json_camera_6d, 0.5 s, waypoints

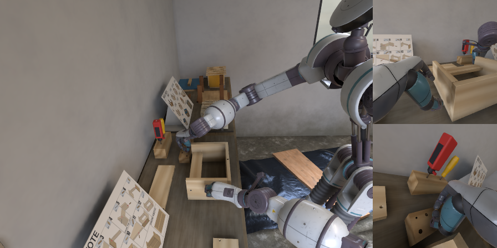R -18 149 1428, -1 80 59, -62 -47 63, 0, tips 24 44 132, 27 69 135, 9 55 81. L 134 305 1054, -12 39 91, 96 26 2, 41, tips 21 -15 153, 21 -100 155, 9 -54 93. Base. Camera 1704, -9 -87 -49
{"right": {"position": [-0.018, 0.149, 1.428], "rotation": [-0.783, 0.365, -0.503, -0.622, -0.468, 0.628], "gripper": 0.000, "thumb": [0.024, 0.044, 0.132], "index": [0.027, 0.069, 0.135], "middle": [0.009, 0.055, 0.081]}, "left": {"position": [0.134, 0.305, 1.054], "rotation": [0.233, -0.881, 0.412, 0.965, 0.263, 0.017], "gripper": 0.041, "thumb": [0.021, -0.015, 0.153], "index": [0.021, -0.100, 0.155], "middle": [0.009, -0.054, 0.093]}, "base": [0.000, 0.000, 0.000]}

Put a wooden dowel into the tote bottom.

{"right": {"position": [-0.009, 0.061, 1.357], "rotation": [-0.633, 0.432, -0.643, -0.774, -0.383, 0.505], "gripper": 0.001, "thumb": [0.025, 0.047, 0.131], "index": [0.028, 0.067, 0.134], "middle": [0.009, 0.055, 0.081]}, "left": {"position": [0.134, 0.305, 1.053], "rotation": [0.233, -0.881, 0.412, 0.965, 0.263, 0.017], "gripper": 0.041, "thumb": [0.022, -0.016, 0.154], "index": [0.021, -0.100, 0.155], "middle": [0.009, -0.054, 0.093]}, "base": [0.000, 0.000, 0.000]}
